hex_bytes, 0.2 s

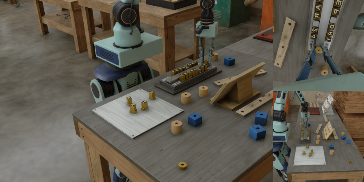R 305 640 1502, 1 100 0, -91 1 41, 26. Base. Camera 704, -3 47 88, 100 7 0

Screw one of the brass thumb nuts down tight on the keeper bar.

8028078017FF7EFD8ED78800800800
